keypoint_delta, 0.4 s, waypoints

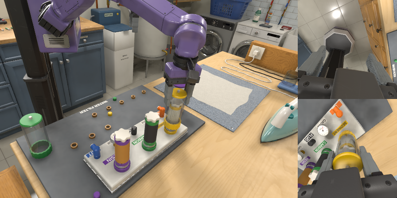R 117 336 497, 0 100 0, 97 0 26, 54. L -61 262 1052, 0 100 0, 22 0 -98, 94. Base. Camera 509, 5 56 83, 100 -8 0

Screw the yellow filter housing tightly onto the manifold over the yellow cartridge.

R499520501507500501495500498 L500500500
